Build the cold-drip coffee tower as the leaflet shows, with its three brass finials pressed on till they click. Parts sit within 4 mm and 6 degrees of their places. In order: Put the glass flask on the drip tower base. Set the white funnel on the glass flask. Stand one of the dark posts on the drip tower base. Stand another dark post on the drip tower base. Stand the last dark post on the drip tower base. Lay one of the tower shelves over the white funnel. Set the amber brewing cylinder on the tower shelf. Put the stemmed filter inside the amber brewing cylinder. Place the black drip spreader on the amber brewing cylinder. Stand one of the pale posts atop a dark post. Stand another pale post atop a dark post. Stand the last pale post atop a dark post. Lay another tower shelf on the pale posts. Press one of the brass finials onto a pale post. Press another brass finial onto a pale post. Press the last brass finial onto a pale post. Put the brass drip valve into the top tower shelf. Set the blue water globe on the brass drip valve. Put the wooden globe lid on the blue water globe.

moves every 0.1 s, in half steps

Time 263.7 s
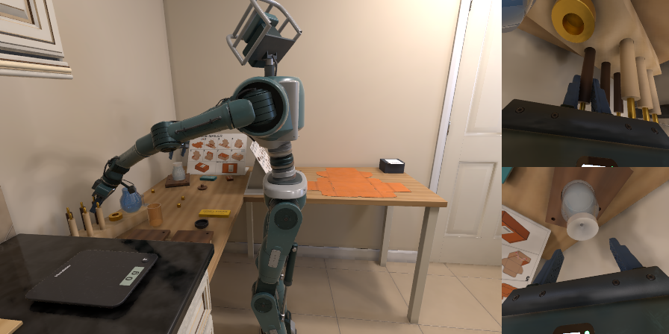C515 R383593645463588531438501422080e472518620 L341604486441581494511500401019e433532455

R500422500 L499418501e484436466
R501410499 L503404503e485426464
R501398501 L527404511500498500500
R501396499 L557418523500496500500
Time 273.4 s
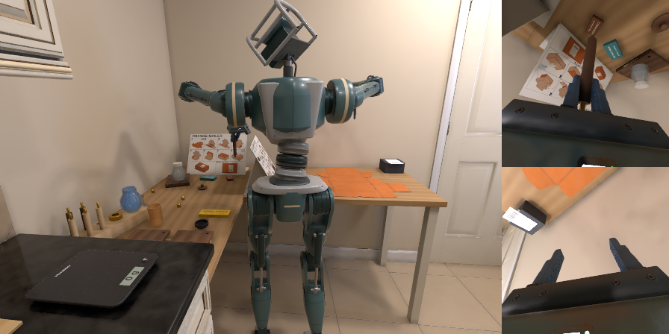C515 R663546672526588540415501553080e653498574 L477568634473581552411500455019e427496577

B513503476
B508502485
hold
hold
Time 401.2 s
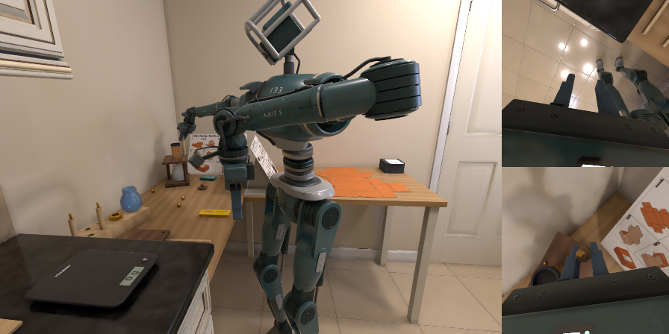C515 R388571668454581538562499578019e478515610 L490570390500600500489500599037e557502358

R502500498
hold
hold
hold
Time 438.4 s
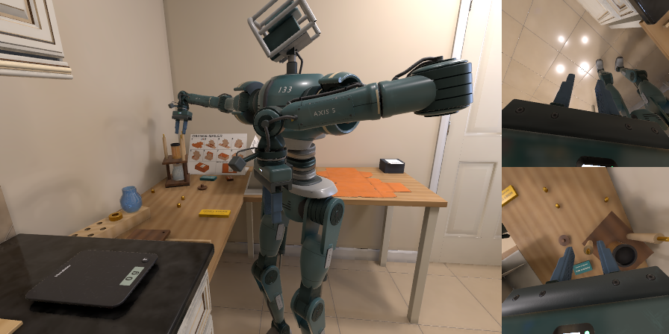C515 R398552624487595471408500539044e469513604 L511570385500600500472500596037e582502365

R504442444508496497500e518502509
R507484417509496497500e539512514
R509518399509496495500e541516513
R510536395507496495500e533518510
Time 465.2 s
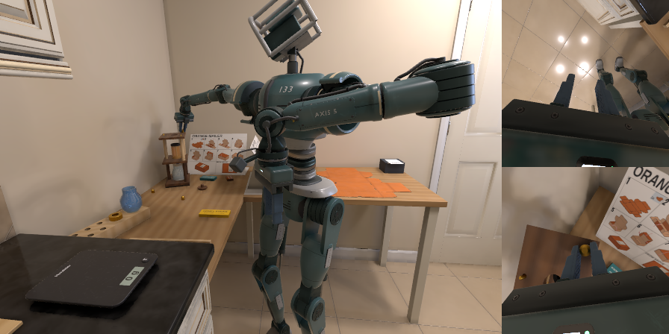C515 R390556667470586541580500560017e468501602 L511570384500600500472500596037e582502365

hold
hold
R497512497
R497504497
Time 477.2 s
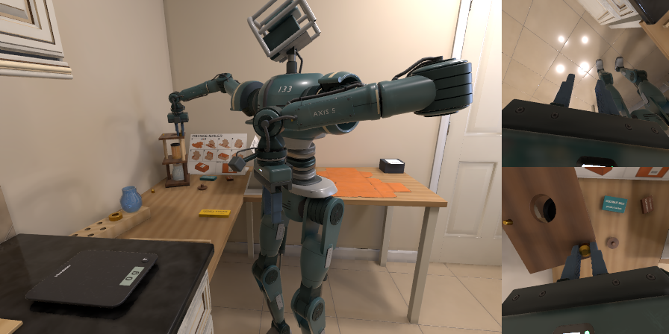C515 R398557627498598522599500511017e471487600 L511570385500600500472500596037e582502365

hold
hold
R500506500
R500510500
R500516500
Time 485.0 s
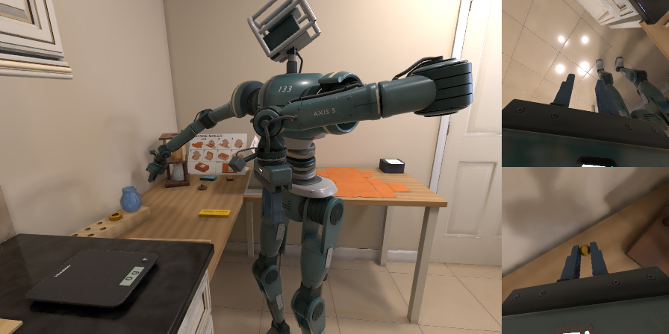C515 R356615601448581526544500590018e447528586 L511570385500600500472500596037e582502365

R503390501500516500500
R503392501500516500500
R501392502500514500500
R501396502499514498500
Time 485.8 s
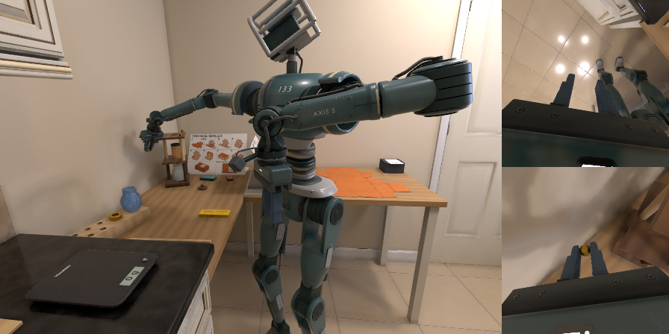C515 R357570602455581538564500577018e453504594 L511570385500600500472500596037e582502365

R515406543500514500500
R521418558500514500500
R525430576500516500500
R528444586500516500500
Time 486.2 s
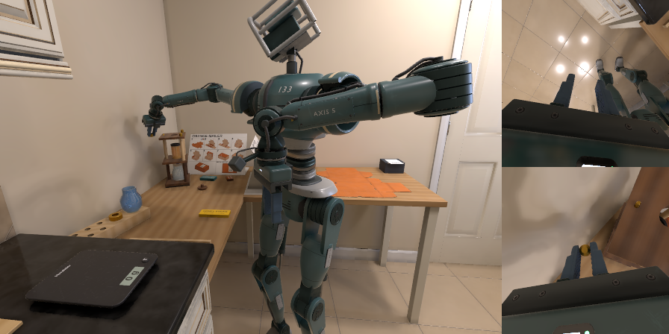C515 R361552614459581542572500570018e458498596 L511570385500600500472500596037e582502365

R531456593500516500500
R531468595500514500500
R529484587500514500500
R526500574500510500500
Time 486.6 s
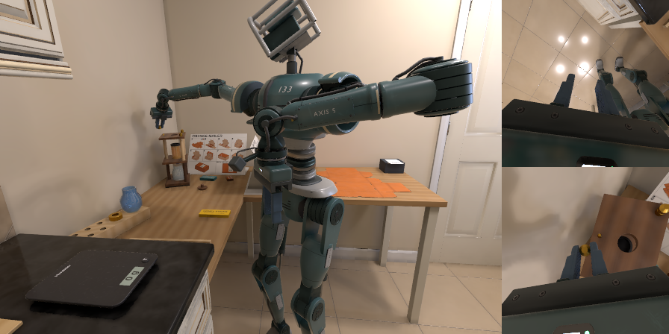C515 R367545633464581546579500562018e461494598 L511570385500600500472500596037e582502365

R517518547500506500500
R509526526
R503520509
hold
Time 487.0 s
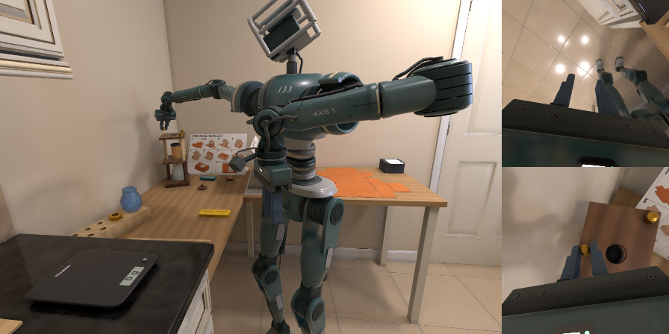C515 R370549640465581547580500560018e462494598 L511570385500600500472500596037e582502365

R499500498
hold
hold
R499504503
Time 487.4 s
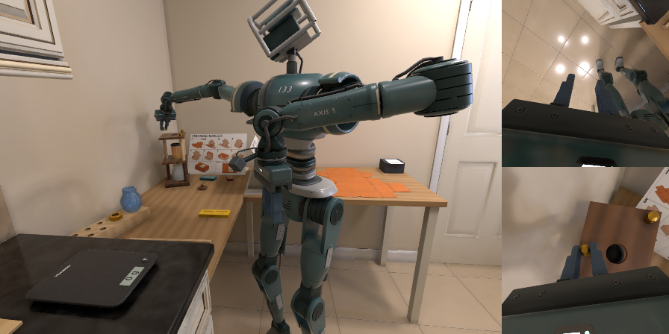C515 R370549640465581547580500560018e462494598 L511570385500600500472500596037e582502365

R497508503
R495510504502500499500
R493510505
R494508506
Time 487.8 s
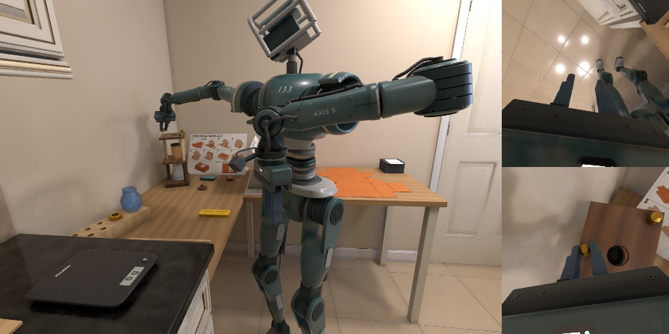C515 R369551641465581548580499560018e460496597 L511570385500600500472500596037e582502365

R496508506
R498508505
R497510503502500499500
R497510503
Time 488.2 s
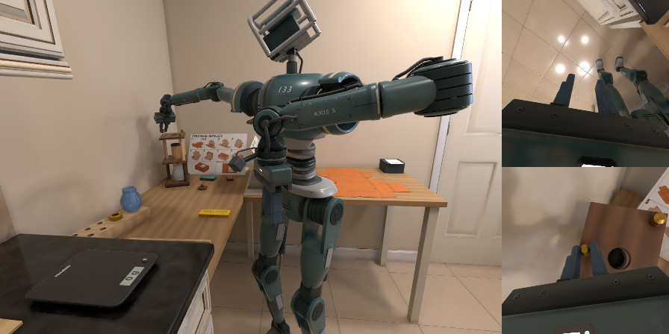C515 R368553642466581548580499560018e459497597 L511570385500600500472500596037e582502365

R498510501
R500510500
R500510500
R500510500
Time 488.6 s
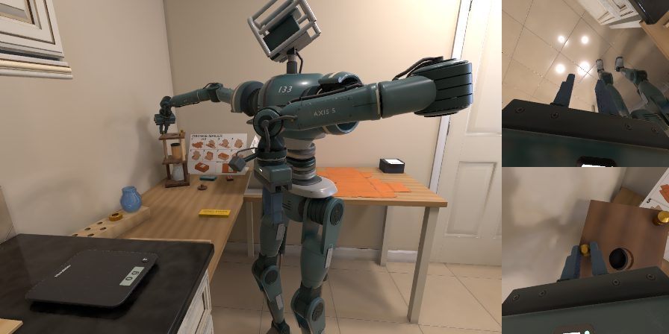C515 R368555642466580548580498560018e459498597 L511570385500600500472500596037e582502365

R500512500
R500512500
R500510500
R500508500
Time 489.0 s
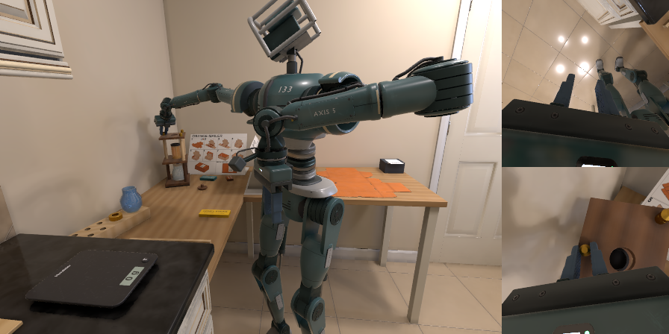C515 R368556642465580549580499560018e458499597 L511570385500600500472500596037e582502365

hold
hold
R499514498
R499518498
R499522498
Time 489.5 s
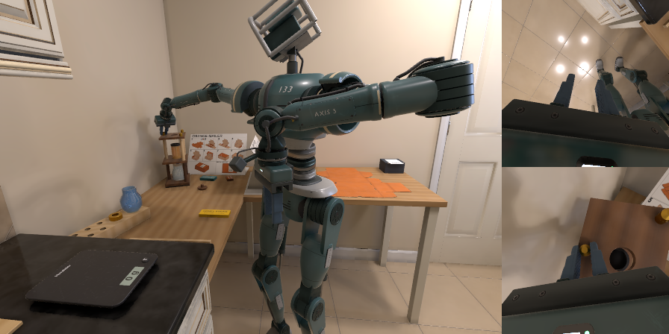C515 R368556642465580549580499560018e458498597 L511570384500600500472500596037e582502365

R500528500
R499530498
R499532498
R497534499
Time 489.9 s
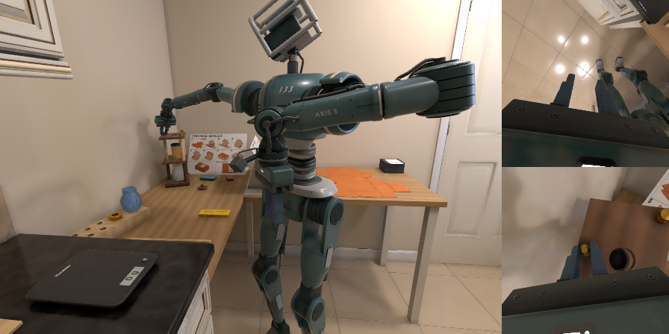C515 R368556642464579550580500560018e459498597 L511570384500600500472500596037e582502365

hold
hold
hold
R499522496
R499512496495500493511
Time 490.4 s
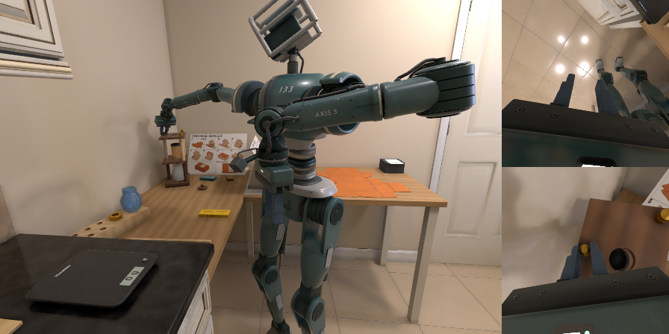C515 R368556642464579550580499560018e459498597 L511570384500600500472500596037e582502365

R497510499
R498504501
hold
R501502502
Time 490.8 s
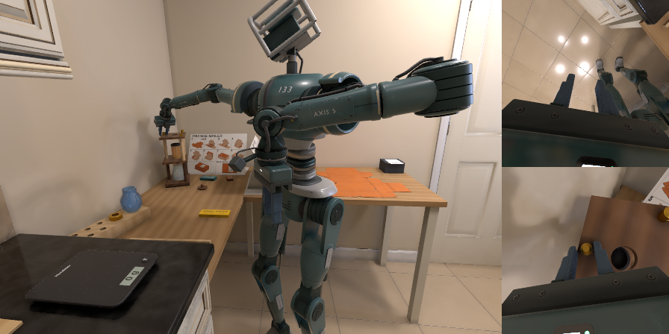C515 R368557642466581548580498560029e458499597 L511570385500600500472500596037e582502365

R501488502
R501474502
R499470503
R499480503
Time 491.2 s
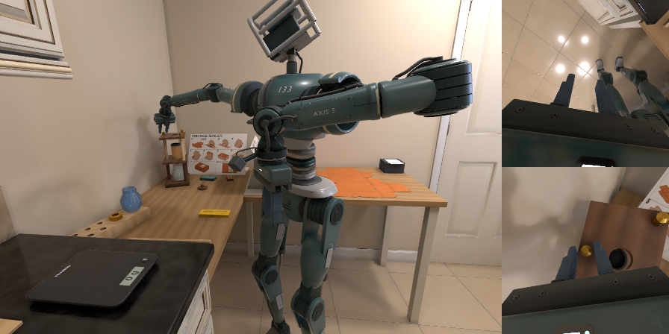C515 R368553642466581548580498559029e458498597 L511569385500600500472500596037e582502365

hold
hold
hold
R500500500500500500471
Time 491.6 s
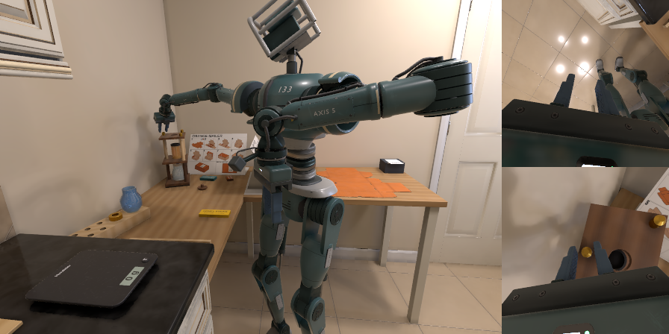C515 R367552642466581548580498559029e458498597 L511570385500600500472500596037e582502365

hold
hold
hold
hold
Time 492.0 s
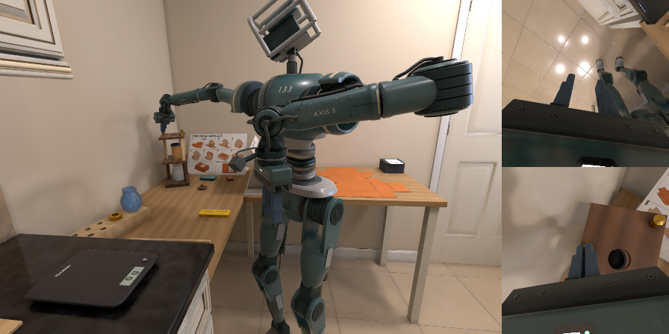C515 R368552642466581548580498559000e458498597 L511570385500600500472500596037e582502365

hold
R498504501
R498510501
R498516501
R500522500
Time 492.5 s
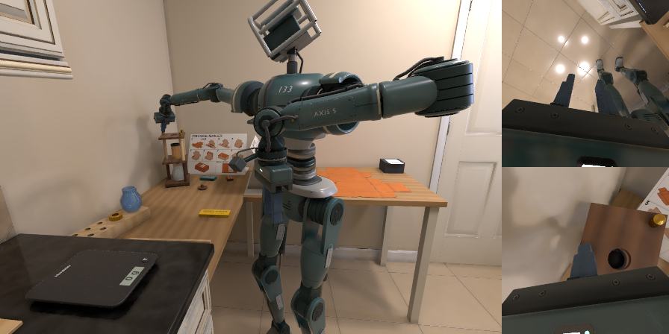C515 R368552642466580548580499559000e458498597 L511570385500600500472500596037e582502365

R498526501
R498528501
R497526499
R497520499
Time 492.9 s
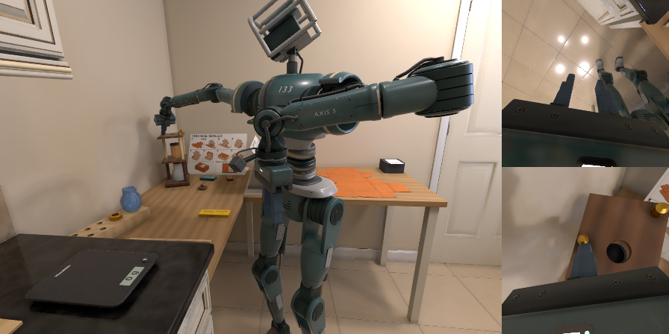C515 R368556642466581548580498559000e458499597 L511570385500600500472500596037e582502365

R498510501
hold
hold
hold
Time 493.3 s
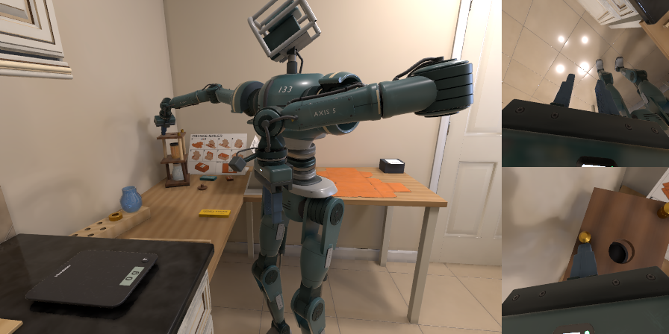C515 R367557642466581548580498559000e458499596 L511570385500600500472500596037e582502365

hold
R499512503
R499522503
R500524500
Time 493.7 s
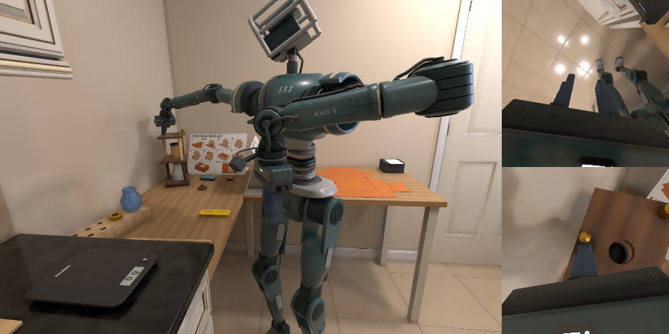C515 R368557643465580549580499559000e457499596 L511570384500600500472500596037e582502365

R497526499
hold
hold
hold
R497536499
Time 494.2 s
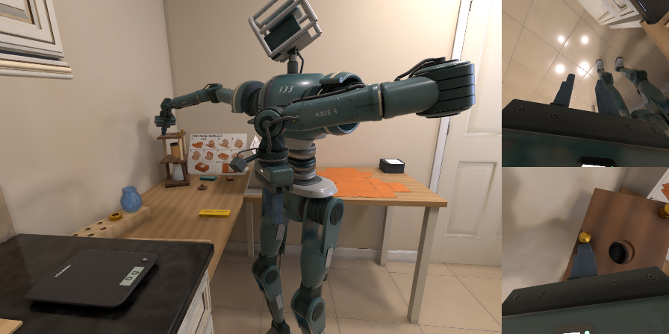C515 R368557643465580549581499559000e458499596 L511570384500600500472500596037e582502365

R497544499
R497548497
R495550498
hold
hold
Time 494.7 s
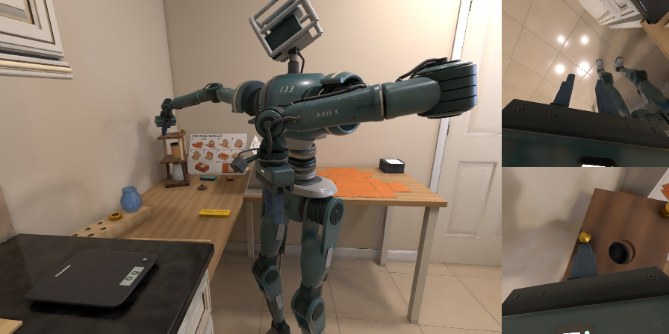C515 R368557643464579550581500559000e458499596 L512570384500600500472500596037e582502365

hold
R495512498495498493500
R495478498
R494468502e505500502
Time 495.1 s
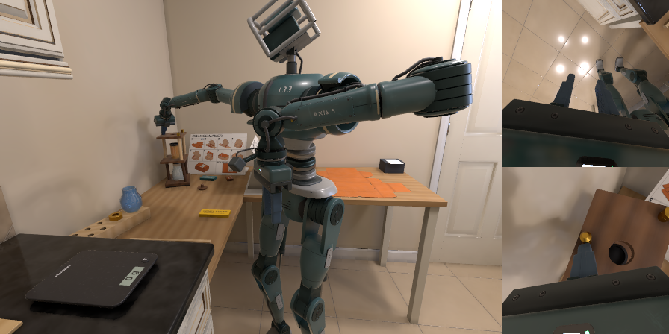C515 R367555643466581548580498560000e458499596 L511570385500600500472500596037e582502365

R501468502500500500529
R503486497
hold
hold
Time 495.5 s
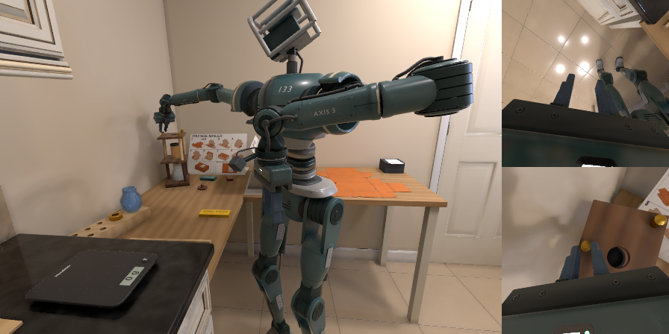C515 R367552643466581548580498560024e458499597 L511569385500600500472500596037e582502365

hold
hold
hold
R501506497
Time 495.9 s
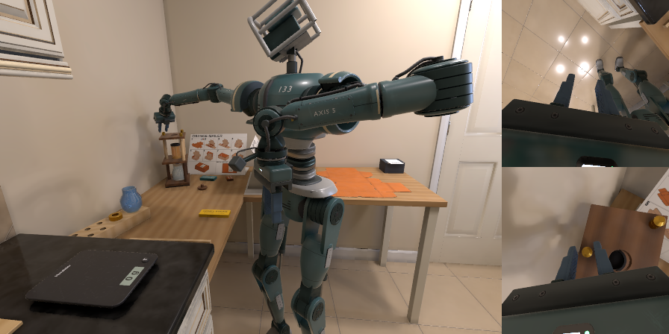C515 R367552642466581548580498560029e458499597 L511570385500600500472500596037e582502365

R503514497
R503524497
R502530499
R499522498
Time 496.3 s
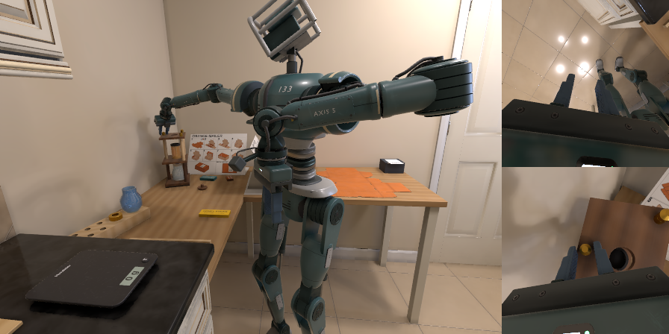C515 R368557642466581548580498560029e458499597 L511570385500600500472500596037e582502365

hold
R500502500
R498502501500500500471
hold
R500502500
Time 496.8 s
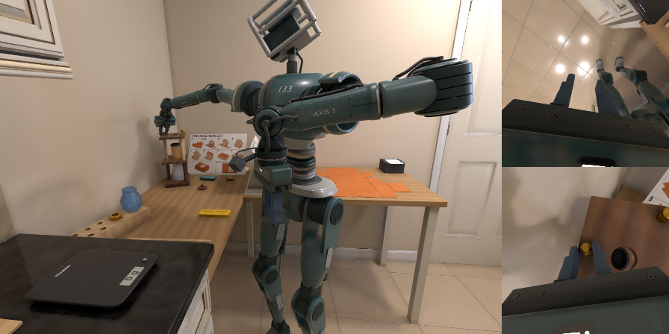C515 R368557642466580548580498560020e458499597 L511570385500600500472500596037e582502365

hold
hold
R500500500
R500496500
hold
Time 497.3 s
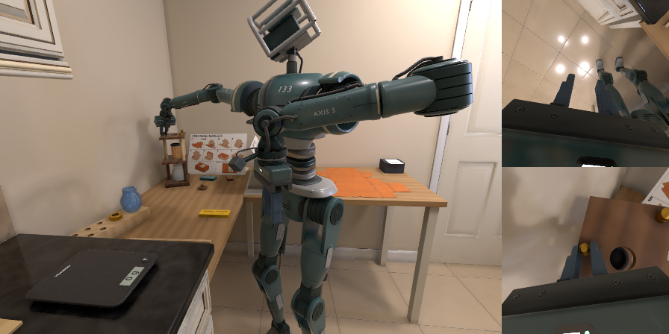C515 R368557642466581548580498560017e458499597 L511570385500600500472500596037e582502365

hold
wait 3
R498502501
R500504500500500500513
hold
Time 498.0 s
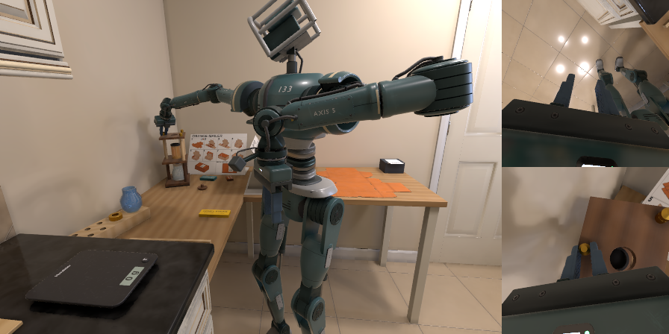C515 R368557642466581548580498560020e458499597 L511570385500600500472500596037e582502365

hold
hold
R498496501
R500478500
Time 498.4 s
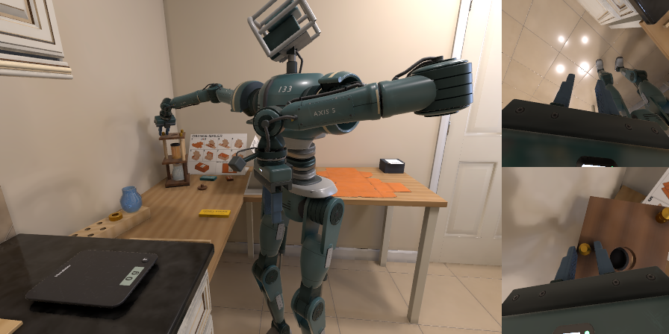C515 R368557642466581548580498560030e458499597 L511570385500600500472500596037e582502365

R500460500
R499462504
R496480508
hold
